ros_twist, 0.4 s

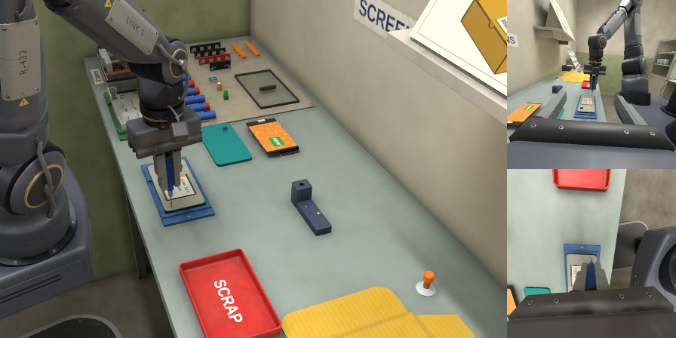R 294 -197 78, 0 0 -100, -100 7 0, 12. L 371 100 163, -21 -98 0, -98 21 0, 94. Base. Camera -14 -908 640, 46 68 -58, 83 -55 1

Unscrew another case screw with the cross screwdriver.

right_twist: {linear: {x: -0.001, y: -0.001, z: 0.000}, angular: {x: 0.00, y: -0.02, z: -1.70}}
right_gripper: {position: 0.000}
left_twist: {linear: {x: 0.000, y: 0.000, z: 0.000}, angular: {x: 0.00, y: 0.00, z: 0.00}}
left_gripper: {position: 0.094}
cmd_vel: {linear: {x: 0.000, y: 0.000}, angular: {z: 0.000}}
